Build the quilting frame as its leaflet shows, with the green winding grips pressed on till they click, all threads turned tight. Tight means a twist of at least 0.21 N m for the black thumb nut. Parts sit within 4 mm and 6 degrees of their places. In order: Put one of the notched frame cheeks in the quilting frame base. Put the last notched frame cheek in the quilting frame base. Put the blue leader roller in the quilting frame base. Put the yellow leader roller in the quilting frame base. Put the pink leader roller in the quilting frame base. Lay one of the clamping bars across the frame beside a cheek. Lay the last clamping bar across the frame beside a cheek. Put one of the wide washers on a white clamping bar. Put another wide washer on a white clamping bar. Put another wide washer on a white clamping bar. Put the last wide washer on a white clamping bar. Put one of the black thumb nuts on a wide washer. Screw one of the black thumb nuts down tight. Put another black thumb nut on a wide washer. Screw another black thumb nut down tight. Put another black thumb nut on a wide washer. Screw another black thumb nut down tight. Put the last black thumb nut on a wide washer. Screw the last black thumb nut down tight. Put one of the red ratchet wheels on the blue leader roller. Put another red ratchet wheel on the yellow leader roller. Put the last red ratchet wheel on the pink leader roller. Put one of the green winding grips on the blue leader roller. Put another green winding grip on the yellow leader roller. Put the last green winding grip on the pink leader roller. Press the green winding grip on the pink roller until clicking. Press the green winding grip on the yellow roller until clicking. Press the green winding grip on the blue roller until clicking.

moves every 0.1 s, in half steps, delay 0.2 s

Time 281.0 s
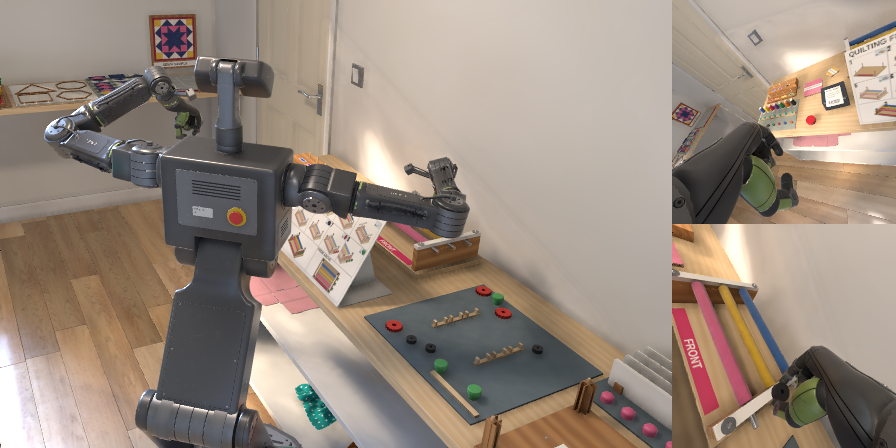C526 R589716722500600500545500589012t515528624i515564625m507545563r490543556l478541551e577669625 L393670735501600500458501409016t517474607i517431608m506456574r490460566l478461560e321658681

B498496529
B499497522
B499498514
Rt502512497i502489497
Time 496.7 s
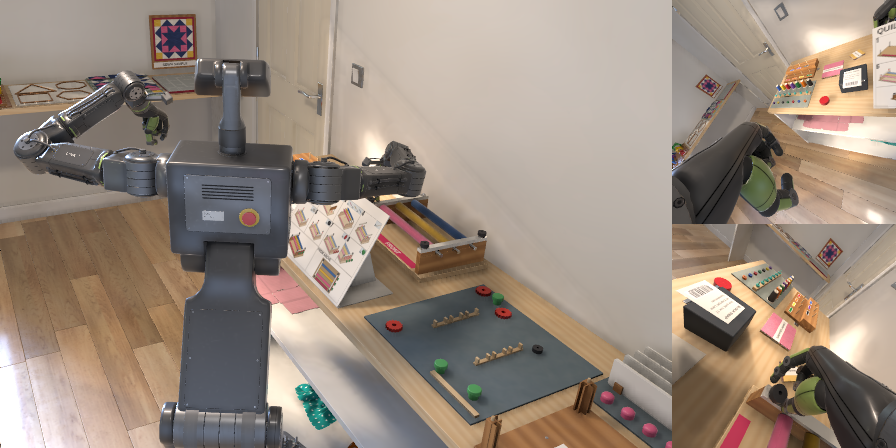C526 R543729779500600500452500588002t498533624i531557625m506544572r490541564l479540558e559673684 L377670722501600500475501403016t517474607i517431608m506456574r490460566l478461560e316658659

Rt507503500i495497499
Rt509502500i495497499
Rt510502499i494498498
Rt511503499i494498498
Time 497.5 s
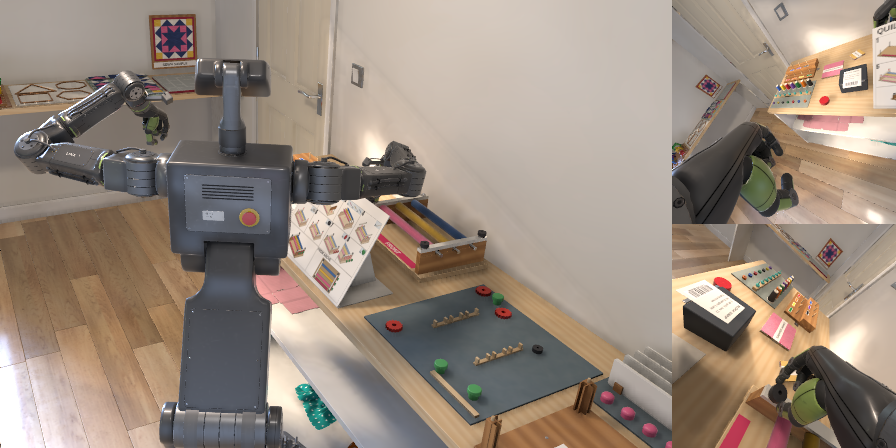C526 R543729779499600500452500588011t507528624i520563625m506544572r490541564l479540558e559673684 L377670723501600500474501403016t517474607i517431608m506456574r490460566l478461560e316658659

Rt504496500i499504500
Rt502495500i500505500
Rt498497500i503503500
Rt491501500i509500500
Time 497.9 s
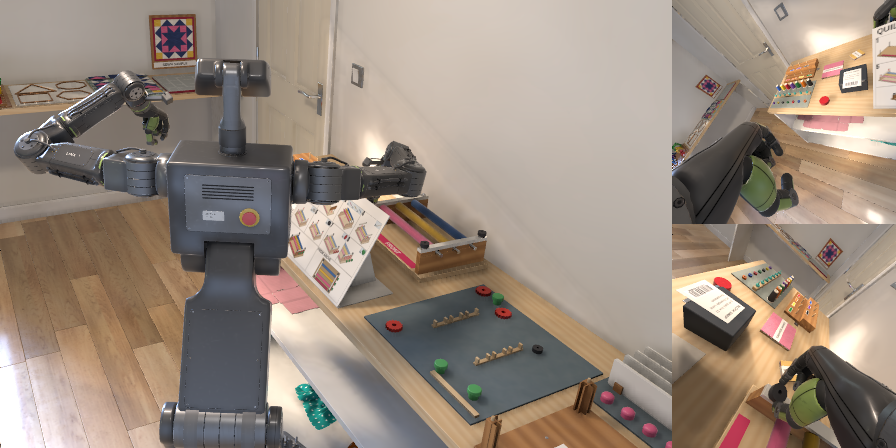C526 R543729779499600500452500588015t512525624i516565625m506544572r490541564l479540558e559673684 L377670722501600500474501403016t517474607i517431608m506456574r490460566l478461560e316658659

Rt486506500i514495500
Rt486509500i514492500
R500498498t492509500i507492500
Rt500509500i500492499
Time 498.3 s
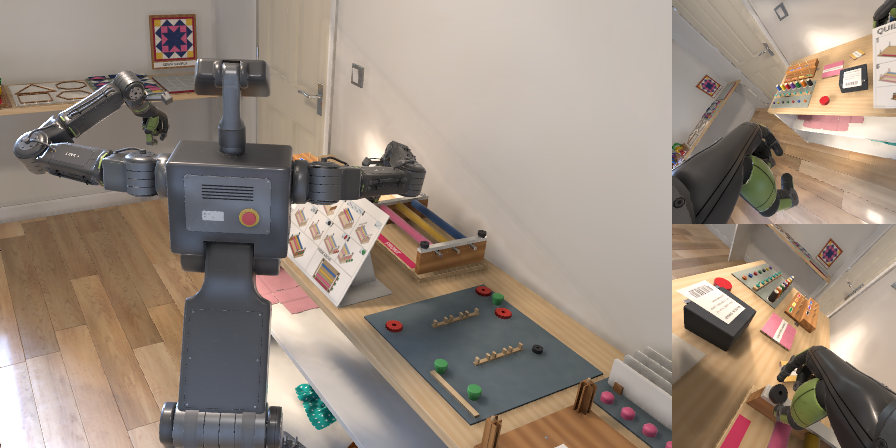C526 R542729779499600500452500588017t505524625i524567626m506544572r490541564l479540558e559673684 L377670722501600500475501403016t517474607i517431608m506456574r490460566l478461560e316658659

Rt506509499i495492498
Rt507507499i495492498
Rt507503500i496496499
Rt507502500i496497499
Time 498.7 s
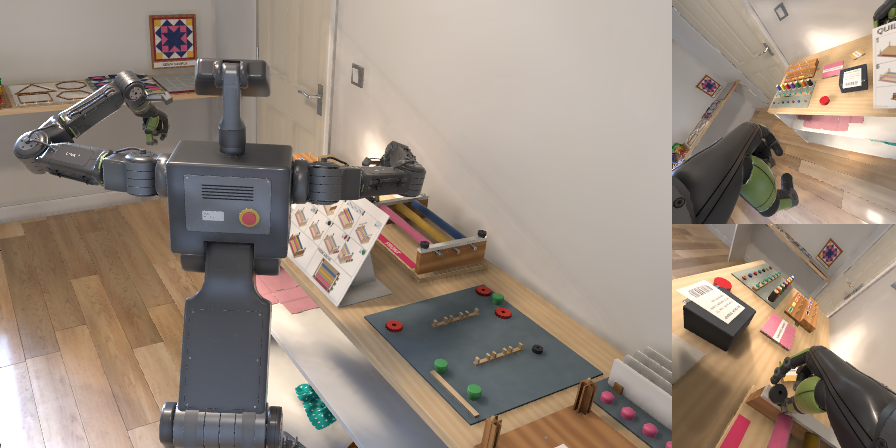C526 R543729779499600500452500588002t498533625i530557625m506544572r490541564l479540558e559673684 L377670722501600500475501403016t517474607i517431608m506456574r490460566l478461560e316658659

Rt508502500i495497498
Rt509502499i494498498
Rt510502499i493498498
Rt511503499i493497499
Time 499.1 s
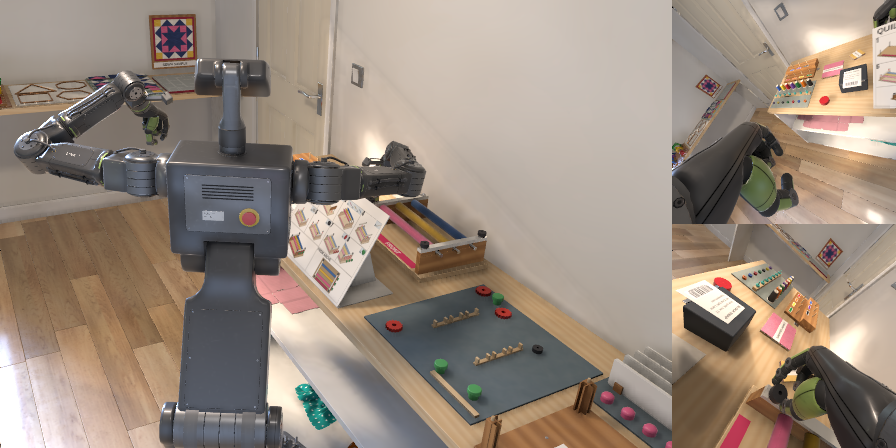C526 R543729779499600500452500588005t501531624i526559625m506544572r490541564l479540558e559673684 L377670722501600500474501403016t517474607i517431608m506456574r490460566l478461560e316658659

Rt511504499i494496499
Rt510506499i495496499
hold
Rt503498500i498503500
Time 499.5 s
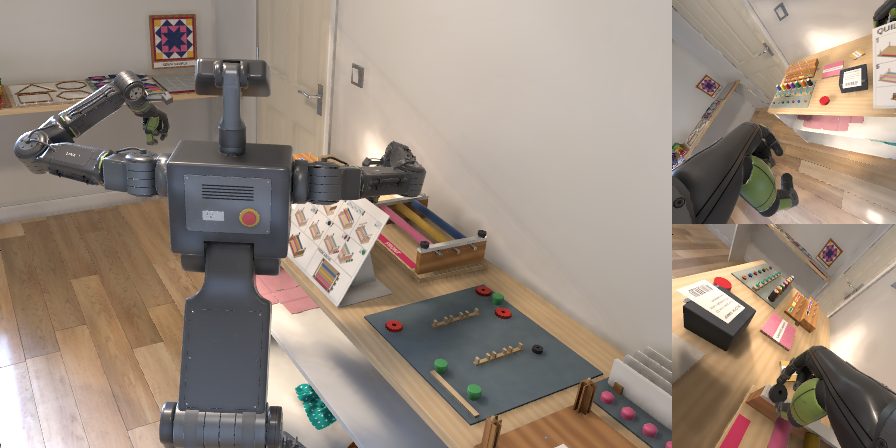C526 R543729779499600500452500588011t509527624i518563626m506544572r490541564l479540558e559673684 L377670722501600500474501403016t517474607i517431608m506456574r490460566l478461560e316658659

Rt502495500i499506500
Rt500496500i502505500
Rt494498500i507503500
Rt487503500i513497500
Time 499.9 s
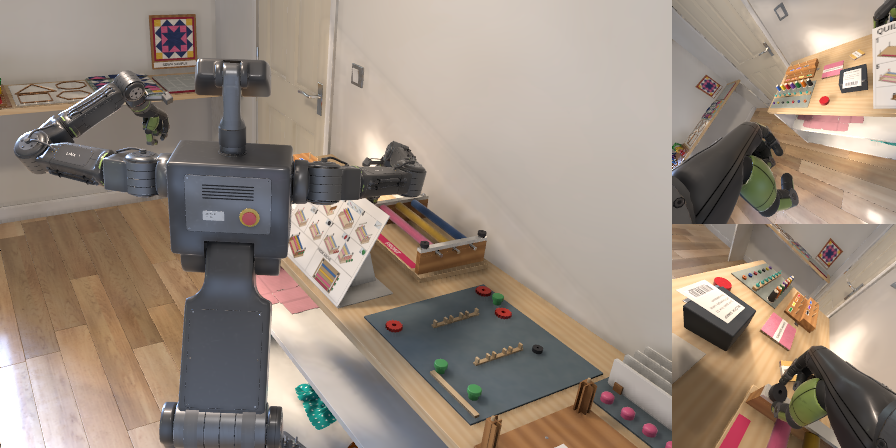C526 R543729779499600500452500588017t513523625i515566625m506544572r490541564l479540558e559673684 L377670722501600500475501403016t517474607i517431608m506456574r490460566l478461560e316658659

Rt484508500i514493500
Rt489509500i510492500
Rt497509499i502492499
Rt505509499i497492498
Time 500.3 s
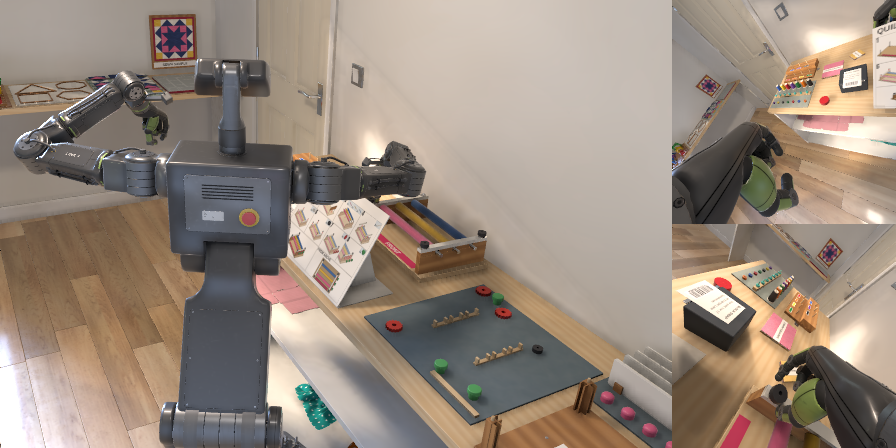C526 R542729779499600500452500588013t498526625i530564626m506544572r490541564l479540558e559673684 L377670722501600500475501403016t517474607i517431608m506456574r490460566l478461560e316658659

Rt507508499i494492498
Rt507504500i496495499
Rt506502500i496497499
Rt507502500i496498499
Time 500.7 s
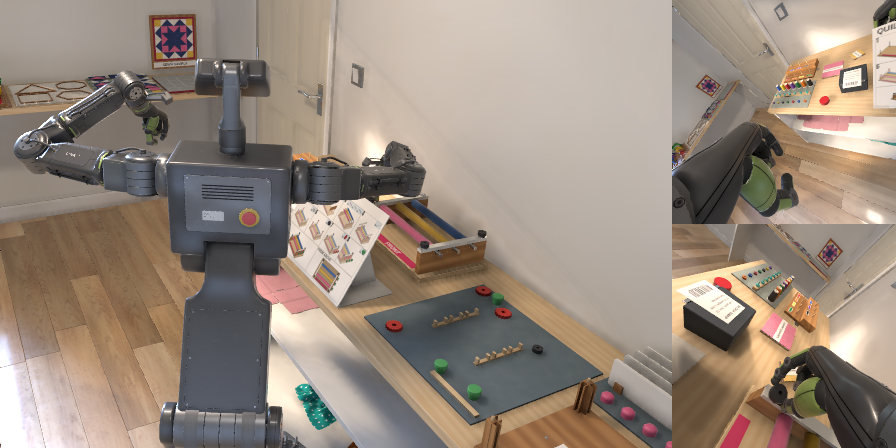C526 R543729779499600500452500588001t499534624i529557625m506544572r490541564l479540558e559673684 L377670722501600500475501403016t517474607i517431608m506456574r490460566l478461560e316658659

Rt508502500i495498499
Rt510502500i495498499
Rt511502499i494498498
Rt511503499i493498498
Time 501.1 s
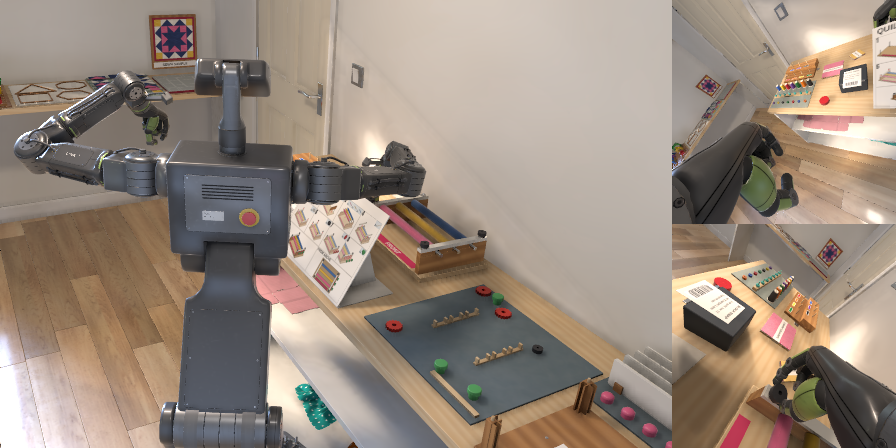C526 R543729779499600500452500588006t502531624i525559625m506544572r490541564l479540558e559673684 L377670722501600500474501403016t517474607i517431608m506456574r490460566l478461560e316658659

Rt511505498i494497498
Rt509506499i496496499
Rt505499500i498503500
Rt503496500i499505500
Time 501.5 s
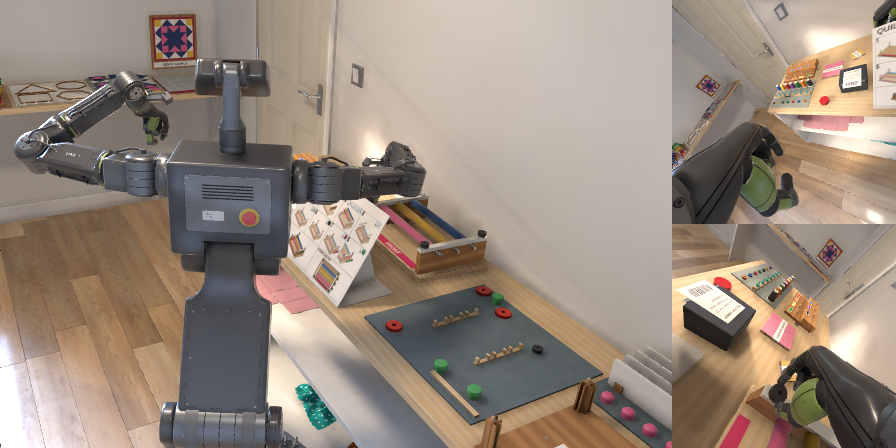C526 R543729779499600500452500588012t510526624i517563625m506544572r490541564l479540558e559673684 L377670722501600500474501403016t517474607i517431608m506456574r490460566l478461560e316658659

Rt501496500i500506500
Rt496498500i504504500
R500498498t489501500i510499500
Rt485506500i514494500
